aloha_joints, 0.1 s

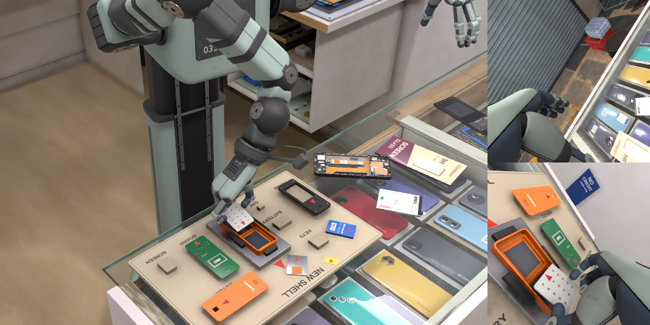R joints 125 -4 40 105 69 -23 76, 442 -156 43, -8 4 -100, 21 -98 -6, 24, tips 13 14 91, 14 64 92, 5 38 53, -8 36 47. L joints 161 51 54 110 76 -17 -36, 462 281 317, 0 0 -100, -100 0 0, 81, tips 13 10 103, 18 -89 104, 3 -89 105, -11 -90 102. Torso joints 758. Base. Camera 1192 -572 818, -69 40 -61, 50 87 0
[2.819, 0.893, 0.944, 1.913, 1.318, -0.296, -0.630, 1.00, 0.013, 0.010, 0.103, 0.018, -0.089, 0.104, 0.003, -0.089, 0.105, -0.011, -0.090, 0.102, 2.188, -0.067, 0.690, 1.836, 1.201, -0.404, 1.327, 0.30, 0.013, 0.014, 0.091, 0.014, 0.064, 0.092, 0.005, 0.038, 0.053, -0.008, 0.036, 0.047, 0.758, 0.000, 0.000, 0.000]

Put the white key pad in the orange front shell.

[2.819, 0.893, 0.944, 1.913, 1.318, -0.296, -0.629, 1.00, 0.013, 0.010, 0.103, 0.018, -0.089, 0.104, 0.003, -0.089, 0.105, -0.011, -0.090, 0.102, 2.182, -0.066, 0.686, 1.837, 1.199, -0.400, 1.328, 0.11, 0.013, 0.019, 0.090, 0.014, 0.059, 0.090, 0.005, 0.038, 0.053, -0.008, 0.036, 0.047, 0.758, 0.000, 0.000, 0.000]
